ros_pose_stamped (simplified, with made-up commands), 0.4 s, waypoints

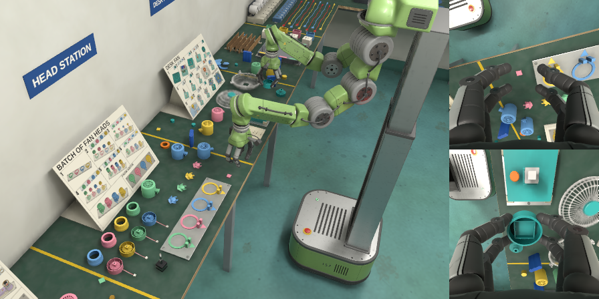R 514 -131 159, 0 0 -100, 100 2 0, 33, tips 19 -24 146, 18 26 146, -18 26 146, -18 -25 146. L 449 454 144, 0 0 -100, 27 96 0, 38, tips 18 27 146, 18 -27 147, -18 -27 146, -18 27 146. Base. Camera 71 1605 1197, 27 -72 -64, -93 -38 3
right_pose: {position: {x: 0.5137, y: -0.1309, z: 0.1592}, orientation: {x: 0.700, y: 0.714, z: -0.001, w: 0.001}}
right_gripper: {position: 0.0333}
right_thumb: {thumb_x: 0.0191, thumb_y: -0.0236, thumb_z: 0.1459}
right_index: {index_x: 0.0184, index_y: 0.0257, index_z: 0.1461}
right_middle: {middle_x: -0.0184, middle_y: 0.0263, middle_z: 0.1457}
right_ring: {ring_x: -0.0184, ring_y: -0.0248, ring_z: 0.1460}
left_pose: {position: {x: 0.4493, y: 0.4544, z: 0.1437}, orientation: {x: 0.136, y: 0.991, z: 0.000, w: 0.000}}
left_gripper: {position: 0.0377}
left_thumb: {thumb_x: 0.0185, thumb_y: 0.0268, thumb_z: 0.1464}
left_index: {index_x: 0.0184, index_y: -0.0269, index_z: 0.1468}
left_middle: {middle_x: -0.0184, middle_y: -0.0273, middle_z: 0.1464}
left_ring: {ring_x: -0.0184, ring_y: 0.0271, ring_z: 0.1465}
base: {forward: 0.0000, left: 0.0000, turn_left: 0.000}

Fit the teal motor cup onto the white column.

right_pose: {position: {x: 0.5290, y: -0.0686, z: 0.1513}, orientation: {x: 0.696, y: 0.718, z: 0.001, w: 0.000}}
right_gripper: {position: 0.0181}
right_thumb: {thumb_x: 0.0181, thumb_y: 0.0022, thumb_z: 0.1345}
right_index: {index_x: 0.0194, index_y: -0.0132, index_z: 0.1276}
right_middle: {middle_x: -0.0174, middle_y: -0.0112, middle_z: 0.1282}
right_ring: {ring_x: -0.0174, ring_y: 0.0121, ring_z: 0.1285}
left_pose: {position: {x: 0.4493, y: 0.4545, z: 0.1437}, orientation: {x: 0.136, y: 0.991, z: 0.000, w: 0.000}}
left_gripper: {position: 0.0379}
left_thumb: {thumb_x: 0.0185, thumb_y: 0.0272, thumb_z: 0.1463}
left_index: {index_x: 0.0184, index_y: -0.0271, index_z: 0.1460}
left_middle: {middle_x: -0.0184, middle_y: -0.0280, middle_z: 0.1463}
left_ring: {ring_x: -0.0184, ring_y: 0.0269, ring_z: 0.1465}
base: {forward: 0.0002, left: 0.0001, turn_left: 0.000}
